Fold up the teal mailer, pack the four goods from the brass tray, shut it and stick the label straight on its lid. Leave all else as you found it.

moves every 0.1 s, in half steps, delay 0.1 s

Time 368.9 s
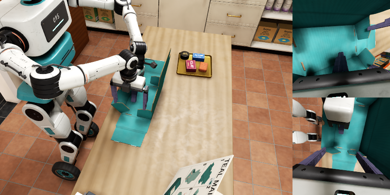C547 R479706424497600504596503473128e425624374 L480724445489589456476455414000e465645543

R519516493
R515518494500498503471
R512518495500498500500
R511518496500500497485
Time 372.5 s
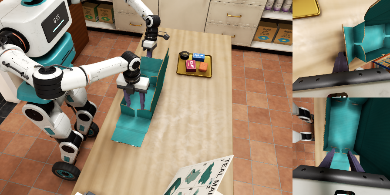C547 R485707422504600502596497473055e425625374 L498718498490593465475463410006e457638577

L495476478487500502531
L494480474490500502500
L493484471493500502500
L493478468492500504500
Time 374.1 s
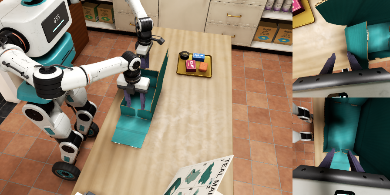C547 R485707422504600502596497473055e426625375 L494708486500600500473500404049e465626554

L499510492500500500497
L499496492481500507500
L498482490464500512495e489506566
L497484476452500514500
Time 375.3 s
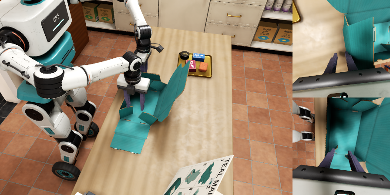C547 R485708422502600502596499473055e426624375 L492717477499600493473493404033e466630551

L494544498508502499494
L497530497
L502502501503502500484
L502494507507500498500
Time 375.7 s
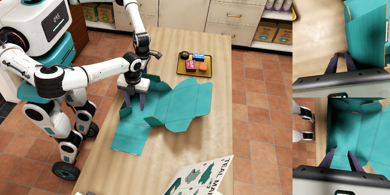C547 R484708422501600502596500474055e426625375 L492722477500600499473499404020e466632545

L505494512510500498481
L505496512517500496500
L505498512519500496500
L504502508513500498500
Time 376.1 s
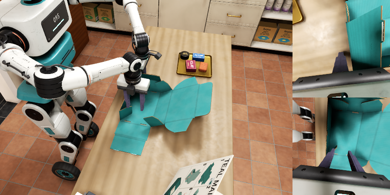C547 R484708422501600502596500473055e426625375 L492720479502600506473506404000e466630542

L502506504506500500515
L502508501500500500500
L502512501497500500500
L502516501
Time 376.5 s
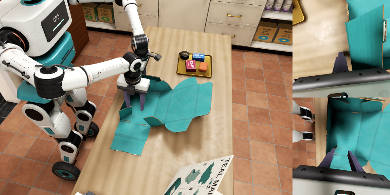C547 R484708422501600502596500473055e426625375 L493721480503599510473511404000e466630539

L502518501499500502500
L501512498489500504495
L501508496482500506500
L503500497486500504500
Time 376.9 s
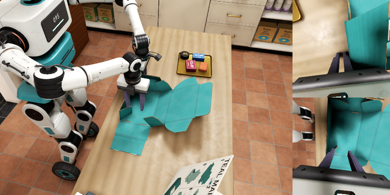C547 R484708422501600502596499473055e426625375 L492723480502600506473506404015e466632542

hold
hold
L501502498
hold
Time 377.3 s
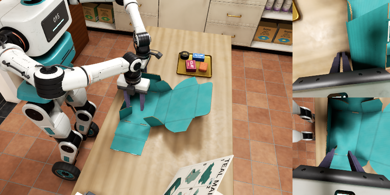C547 R484708422501600502596500473055e426625375 L493723479500600500473500404009e466632546

hold
hold
hold
L500506500
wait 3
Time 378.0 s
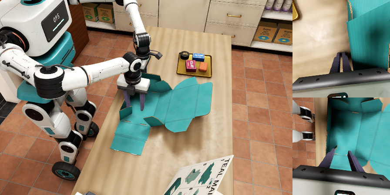C547 R484708422501600502596500473055e426625375 L492723479500600500473500404009e466633546

L512486539500500500491
L520464572
L515424557
R504514501 L500388518e492436525
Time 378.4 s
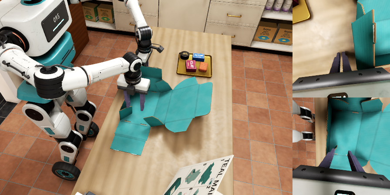C547 R484708422501600502596500473055e426625375 L495718489501600499473499404001e465630553

R508512488 L493370496
R511506478 L492372485
R506502468 L484388460495500503500
R495496462500500497500 L474410431488500505500
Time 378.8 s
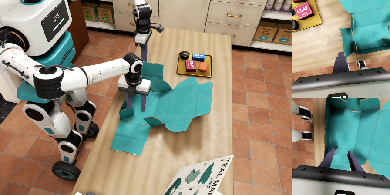C547 R486708419502600503596499473055e425624374 L493690487501600498473499404000e463617557

R482490466 L466450403481498507500
R471484475498500499520 L463492385476498506500
R476476485 L466532385475498508500
R491468489500500500540 L471558392474498506500
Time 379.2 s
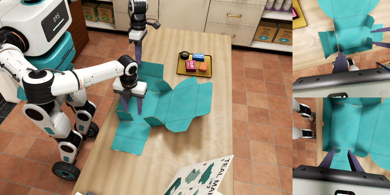C547 R481705413503600502596498473055e420623369 L486682465496599484474483405000e464614549

R515472489500498497540 L477584407474498506500
R534482487498496493540 L482602422474498506500
R543486486498494490540 L484610429474498506500e503576484
R540486487498496493533 L486608433476498503500
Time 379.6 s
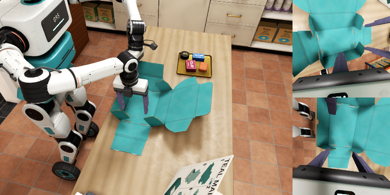C547 R485699410506600502597494475095e419621368 L481701446491593466477464409000e466627542

R526492491498498496500 L485596440485498503500
L489584451
L493562471
L498544490
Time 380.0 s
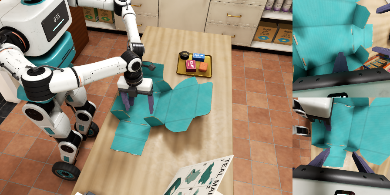C547 R490698409509600501597492477095e420621369 L477720434489590458479456413000e465641534

L502536501
L502534501
L503536503
R503504497 L502534504503500500500
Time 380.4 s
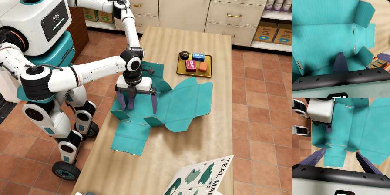C547 R489697409509600501597491477128e420621369 L477724433489589456479455413000e465645532

hold
hold
R531502492
R556508487
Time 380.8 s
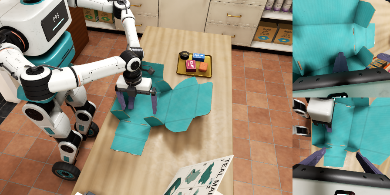C547 R489697409509600501597491477128e420621369 L477724433489589456479455413000e465645533

R560534488500500503500
R549560489
R525560492502502501500
R498544499502502504500
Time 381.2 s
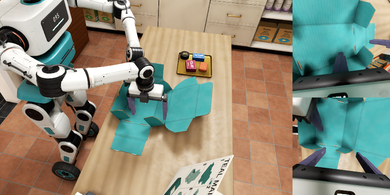C547 R501705406507600501597493476128e427625376 L477724433489589456479455413000e465645533

R475514505504500517500
R457490508508500531500
R446474512508500533500
R435472515507500529500
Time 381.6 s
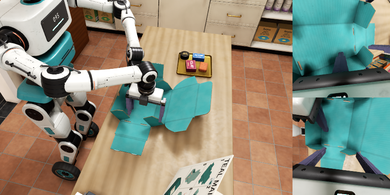C547 R495707408496600504597505476128e429628379 L477724433489589456479455413000e465645533

R432486516506500524500
R439502514504500517500e489494483
R451514511
R462520507498500499500
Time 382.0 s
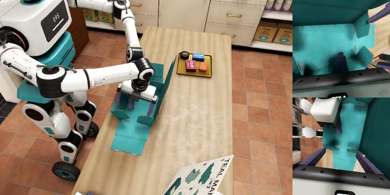C547 R480703412480598508595522476128e427626376 L477724433489589456479455413000e465645533

R476522503498500490500
R487520500499498489500
R496520499498500487500
R498520499496500486500
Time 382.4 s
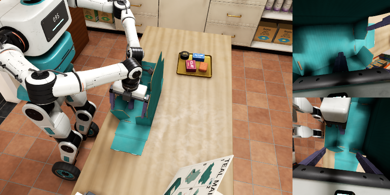C547 R476705413489599506596512476128e422625370 L477724433489589456479455413000e465645533

R501516498498500490500
R505510497500500497500
R514504496
R521502494500500503487
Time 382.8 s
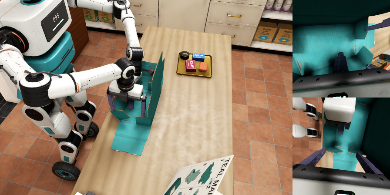C547 R477707412497600504597503476128e419625367 L477724433489589456479455413000e465645533

R522504492
R522506492502500504471
R521512494
R518512494500500500484
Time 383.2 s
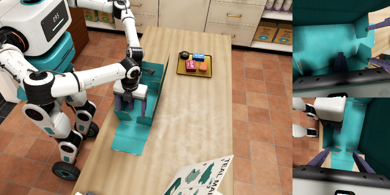C547 R480706412496600504597505476099e421625369 L477724433490589456479455413000e465645533

R515518494
R514518496500500497484
R512522495498500493500
R510520495498500493489
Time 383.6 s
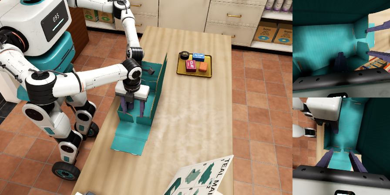C547 R483707411499600504597502476066e422626370 L477724433490589456479455413000e465645533

R507522495500500494500
R505520497498500496500
hold
hold
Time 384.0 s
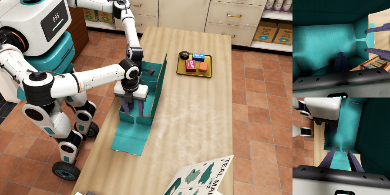C547 R484707411504600502597497476055e420626368 L477724433490589456479455413000e465645533

R503520497502500501500
hold
hold
L502504504
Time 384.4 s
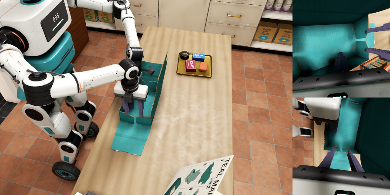C547 R484707411504600503597497476055e420626368 L477724433490589456479455413000e465645533

L504476514
L514452551
L527434586
L532428598
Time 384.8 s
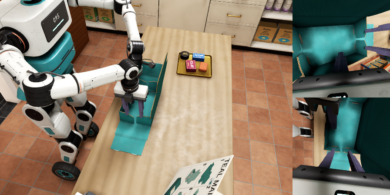C547 R484707411504600503597497476055e420626368 L479718438490590457479456413000e466641538

L529422595
L526418593
L528418591502502501510
L531432600504502501500
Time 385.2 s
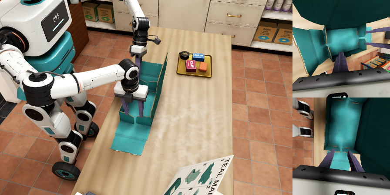C547 R484707411504600503597497476055e420625368 L485699462490590457479456413000e465632558

L535448608504500501528e475470570
L538462613
L540478617502502501529
L541502616503502500500
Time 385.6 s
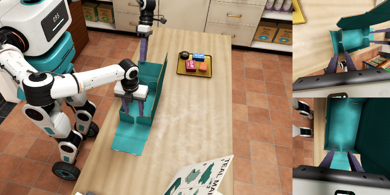C547 R484707411504600503597497476055e420625368 L492689482491590458479457412028e459627574

L536530606504500501504
L523568566
L509598521503500500500
L498600480
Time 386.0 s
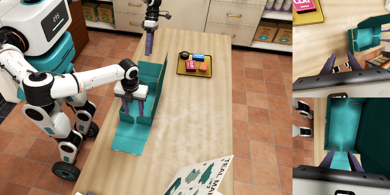C547 R484707411504600503597497476055e420625368 L499697504490591460478458412050e453630585

L490580453
L488542437497500500500e519512469
L487508432493500502500
L488486437493500502500
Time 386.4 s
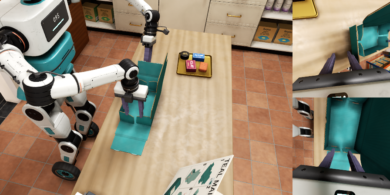C547 R484707411504600503597497476055e420625368 L496711496490591459478458412050e456636579

L488480446494500500500
L490482450494500500500
L490488453496500502500
L492496457496500502500
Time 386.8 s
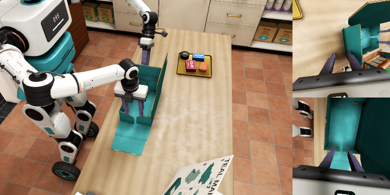C547 R484707411504600503597497476055e420625368 L493707482489589455478454414050e459636574

L494502461
L496506468503500500500
L496506473508500499500
L497506485508500499500
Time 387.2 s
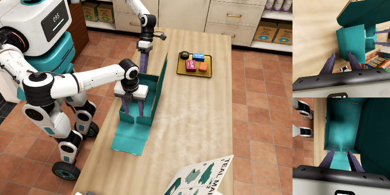C547 R484707411504600503597497476055e420625368 L491706474489589455478454414050e461636569

hold
hold
L498508490511502499495
L497514485522502495489
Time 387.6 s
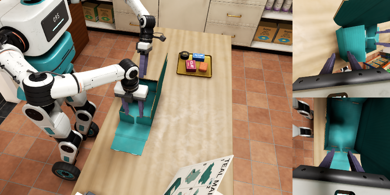C547 R484707411504600503597497476055e420625368 L491707474490590458479456413050e462635567

L497518485526500494500
L498520487526500494490
L499528492521500497500
L500530494515500497500
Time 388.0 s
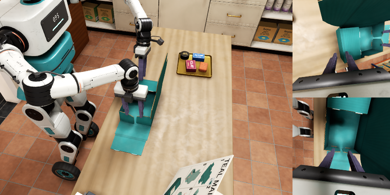C547 R484707411504600503597497476055e420625368 L490707471495597475476474406036e465630556

L500524494508500499500
L500524494504500501503
L500514494495500503500
L498506493488500505505
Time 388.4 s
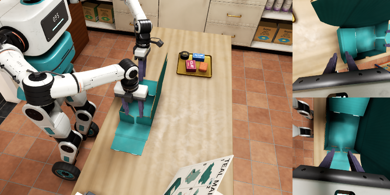C547 R484707411504600503597497476055e420626368 L490708471495598478476478405035e465629553

L498506487483500504500
L496510481485500503500
L498520480
L497532482504500501494
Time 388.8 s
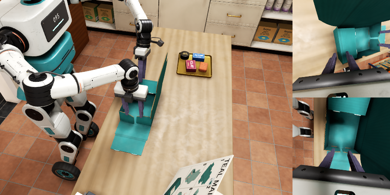C547 R484707411504600503597497476055e420625368 L490708468493594467477467408040e465632557

L497540485524500497500
L499542492539500491496
L503544497543502489500
L504542501539500491500
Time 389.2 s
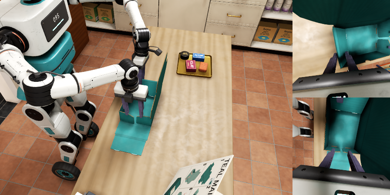C547 R484707411504600503597497476054e420625368 L489714465495598482476481405034e466632546

L503540503524500494500
L503534503508500496492e498504477
L503518505
L505498507501500498483
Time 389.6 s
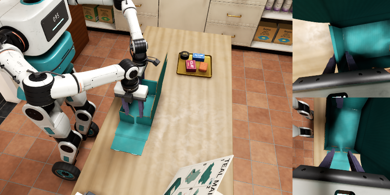C547 R484707411504600503597497476054e420625368 L489722465500600500476500403037e466633533

L505492510504500498500
L507492511508500499469
L507498514515500497500
L504500508521500494500
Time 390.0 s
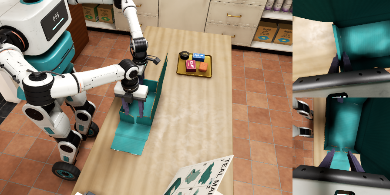C547 R484707411504600503597497476055e420625368 L490721468501600503476503403009e466631533

L502506507
R500520500 L502512507513502498506
L504516508510502498500
L504518508510502498500
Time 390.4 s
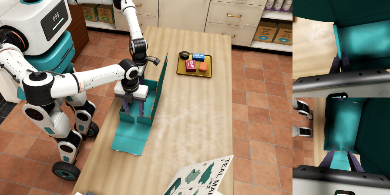C547 R484707411504600503597497475055e420625368 L490720468501600506476506403010e466630531

L504522508510500498500
L502518501507500498494
L500512500494500500500
L501502498483500504500
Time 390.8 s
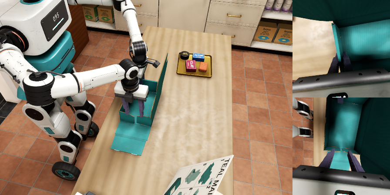C547 R484707411504600503597497476055e420625368 L490724468502600508476508403016e466632530

L503498497486500504500
hold
hold
hold
hold
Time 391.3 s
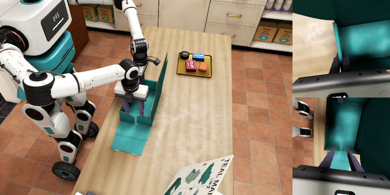C547 R484707411504600503597497476054e420625368 L490724468500600500476500403011e466633535

R498506496499500502505
R498490496499500502509
R500466497
R501446496500504500484 L500498500498500499497
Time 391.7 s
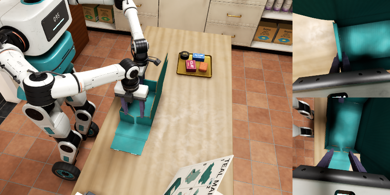C547 R484706410503600503597498476063e420625368 L490724468500600500476500403010e466633535

R491462477500522500500
R479486451500546503460
R466498419502574504463
R456500400502596504471e438496453 L500500497500500500495
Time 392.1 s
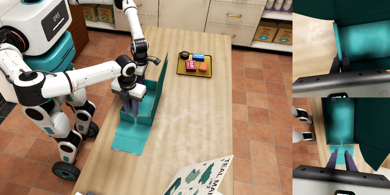C547 R481699403503600502588499453018e416621365 L490724468500600500476500403009e466632536

R450506392499606504500e429496453
R452518396499608504500e434504460
R460548411499608504500
R470578430499602504500 L500500500
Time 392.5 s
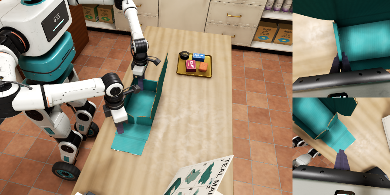C547 R470702380501600501527501404000e401621355 L490723468500600500476500403009e466633535

R480598452497578503500
R489600470497550500500
R495576488498522499500
R498546499
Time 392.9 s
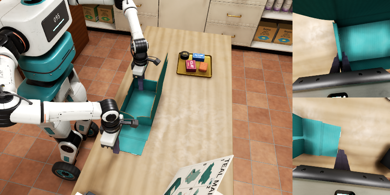C547 R466720371499600500478500402000e398629352 L490724468500600500476500403009e466633535

R504520514500500500500
R506506524
R506504524
R503500518
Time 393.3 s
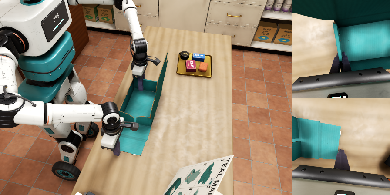C547 R467725372500600499475499403000e399631353 L490723468500600500476500403009e466633535

R503492515507498498500
R504484511514498496500
R504478511528498492500 L498498493499500502500
R502476513539500491500
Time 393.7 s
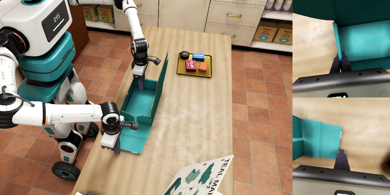C547 R467723374501600505476506403000e398631353 L490724469501600501476501403009e466633536

R503474515545500491500
R504474519546498489500
R508480525537498490500e484508494
R508486531528498492500
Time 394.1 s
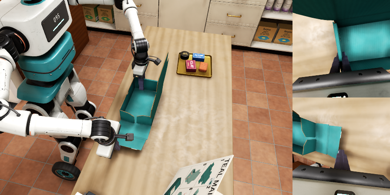C547 R467718375508593535477536410000e390633349 L490724469500600501476501403009e466633536

R510484540518498494500
R511482552511498496500
R514474570506498500500
R517462570499500502500
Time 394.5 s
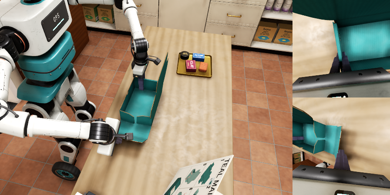C547 R469715383511589545478546414000e389634349 L490724468501600500476500403009e466633536

R519448571497500500500
R517442572497498500500
R516448574
R514462561500498500514
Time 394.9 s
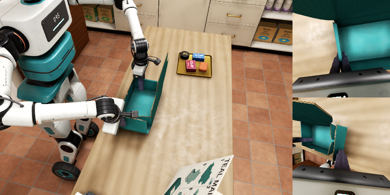C547 R473704398510590543478544413000e393630351 L490724468500600500476500403009e466633535

R498488496498500499500e496488499
R484516426497500500540
R476544396497500500500
R476562404496500502527
